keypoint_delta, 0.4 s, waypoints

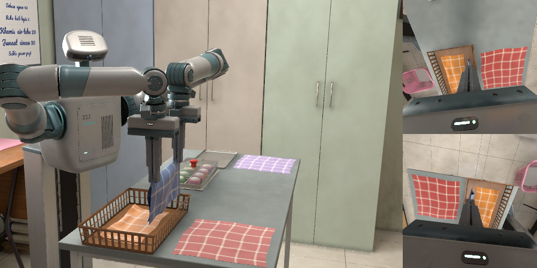R -120 373 1171, 1 100 2, -97 0 26, 2. L -67 372 1368, -1 100 -2, 96 1 -27, 2. Base. Camera 569, 0 21 98, 100 -2 0

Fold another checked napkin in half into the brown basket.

R502530499503501498495501501 L502531500504499498496499500 B500500500
